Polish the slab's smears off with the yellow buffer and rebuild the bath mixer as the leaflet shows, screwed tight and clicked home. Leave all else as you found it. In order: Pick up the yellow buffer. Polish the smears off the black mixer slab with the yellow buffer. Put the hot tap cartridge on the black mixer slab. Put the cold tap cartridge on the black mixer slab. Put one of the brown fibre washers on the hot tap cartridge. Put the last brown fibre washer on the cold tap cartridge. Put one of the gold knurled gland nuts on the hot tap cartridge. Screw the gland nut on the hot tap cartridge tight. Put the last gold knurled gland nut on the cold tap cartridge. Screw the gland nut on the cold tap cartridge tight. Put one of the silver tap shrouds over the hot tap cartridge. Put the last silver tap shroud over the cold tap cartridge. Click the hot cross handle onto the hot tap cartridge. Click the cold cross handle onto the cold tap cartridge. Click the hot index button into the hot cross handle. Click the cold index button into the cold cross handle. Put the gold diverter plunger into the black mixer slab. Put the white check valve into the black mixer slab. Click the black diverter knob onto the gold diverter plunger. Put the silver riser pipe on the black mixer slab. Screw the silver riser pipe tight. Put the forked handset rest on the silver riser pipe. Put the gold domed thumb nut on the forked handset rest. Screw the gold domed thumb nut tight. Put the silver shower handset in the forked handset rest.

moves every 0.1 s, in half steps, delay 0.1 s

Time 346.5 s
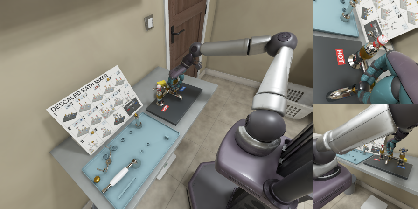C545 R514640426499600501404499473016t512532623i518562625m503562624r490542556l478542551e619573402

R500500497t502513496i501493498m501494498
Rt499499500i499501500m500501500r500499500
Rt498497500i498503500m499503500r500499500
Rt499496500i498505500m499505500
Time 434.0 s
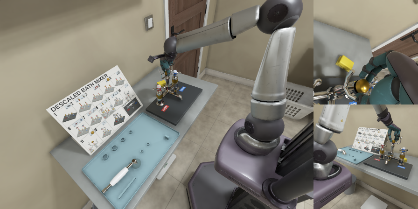C545 R501618434511599509457496590028t514525624i524568625m506568625r490540561l478541554e582534366

R504498501500382503500r500500502l500500502e638580612
R506494502502382504500t501505500i500496500m500496500r500500504l501498504
R508490503501382506500i500495500
R506490505499380504500m500496500e589682653
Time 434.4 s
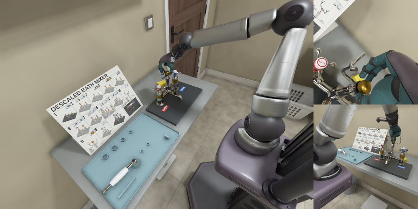C545 R501619434503599514409497542026t515526624i524567625m506567625r490540564l478540557e602544381

R505494504499400504500t500499500i500495500m500501500e546658620
R503498502498436503500i500495500m500501500
Rt499504499i499499500m500499500
R502498497500490500500t500513497i498495498m500494498r500500498l500501498
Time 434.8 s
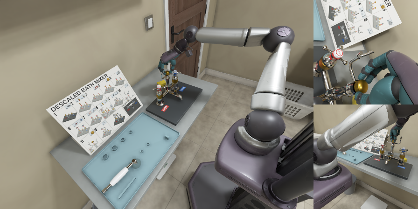C545 R502618435493599513401495485023t516527625i525563626m506566625r490540566l479539560e613569401

Rt501520494i498492497m500491497r500500497
Rt502521493i498490496m500491496l501500497
R500498497500506500500t502513496i499492497m500495498r500500497l501500498
R500498497500542500500r500500497l501500498
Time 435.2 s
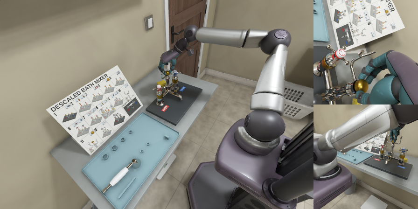C545 R502618435492599513402495481018t515530624i524563626m507563625r490540564l479540557e613570402

R499498494500582500500r500500497l500500498
R498500493500608500500r500500497l500500498
R498502493500616500500t502515496m499494498r500500497l500500498e401332347
R496502495500616500500t503517495i498491497m499493497l500501498
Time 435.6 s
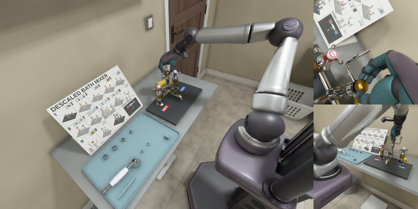C545 R502618435498599514402496517019t515530624i524563625m507563625r491540560l479540555e610554391

R498500496502616501500t504519494i498490497m499492497r500501498l500501498e359398362
R498496499502618501500t505519494
R498496499502624501500r499501498l500501499e385476449
R497496500503632500500t505516495i498491497
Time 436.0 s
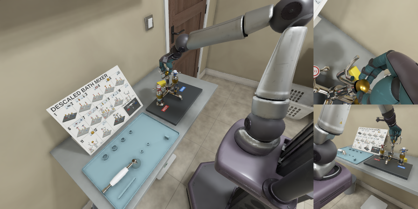C545 R502619435508599511434496575017t514531624i524563625m505563625r491541558l479541552e589535368

R497496500506608499500t501507499i499495499m500496499r500501500
R498496499506566499500t499499500i500500499m500501500r501500501l500499501
Rt499498500i500502500m500503500
R501496498501508498500t500497500i500503500
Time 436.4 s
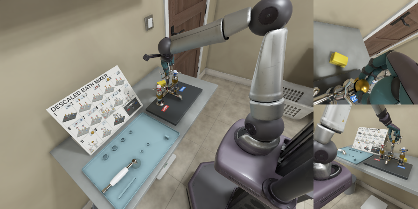C545 R501618435513599506491495599020t514530624i524564625m505564625r490541557l478541552e574535367

hold
Rt500499500
hold
hold
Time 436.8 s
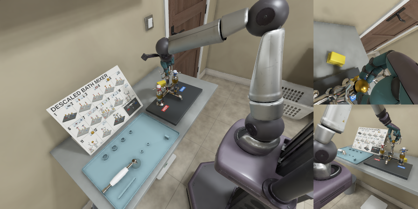C545 R501618435513599506494494600025t514527624i524566625m505567625r491541558l478540553e573536368

R504500498500466500500
R505502496498420499500e562484482
R506500495500388500500
R508500496500380500500e598500510
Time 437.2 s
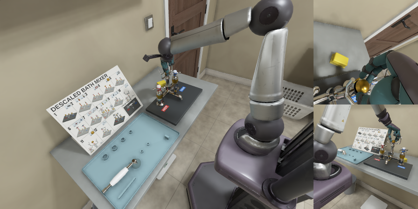C545 R501618435513599508477495597025t514527624i524566625m505567625r491541558l478540553e577534366

R504498498500382503500e610526550
R503498500500384503500
R504494501500386503500t501500500i500499500m501501500r500499502l501500502e643606636
R508492503501384506500t501504500i500495500r499499508l501499507
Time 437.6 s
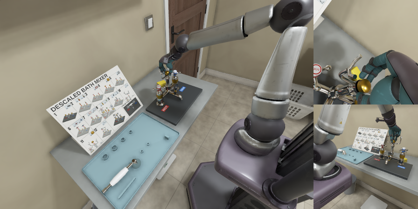C545 R501619434506599513420497560025t514527624i524567625m505567625r491541558l478540553e594537372

R509490505499382504500
R509492505499390504500t500499500i500495500
R505496504499424504500i500495500
Rt500506499i499497499m500498500
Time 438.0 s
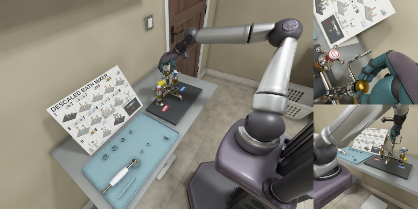C545 R502618435496599514400496498022t515528624i524563626m506568625r490540565l479539559e613562397

Rt501513497i498494497m500494498r500500497l500500498
Rt501515496i498493497m500494498
Rt500508498i499494498m500498499r500500497l501500497
R500498497t501508498i499492498r500500497
